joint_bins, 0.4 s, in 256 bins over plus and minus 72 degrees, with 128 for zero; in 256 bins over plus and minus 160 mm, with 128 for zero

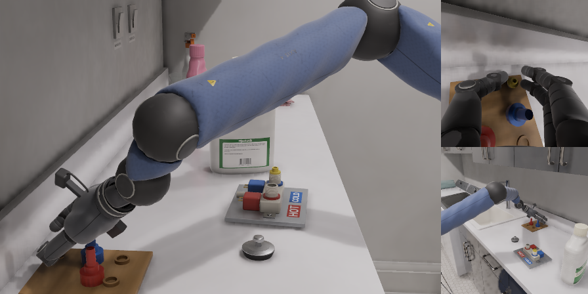R joints 118 8 -119 83 -69 -23 -112, 1046 -10 46, 77 -24 -59, -6 -95 30, 25, tips 0 -24 176, 15 23 178, -15 23 178. Torso joints 493. Base. Camera 506 693 469, 31 -90 -29, -94 -33 0

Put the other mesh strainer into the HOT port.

128 128 128 128 128 128 128 30 128 131 128 128 124 128 128 124 128 128 128 128 128
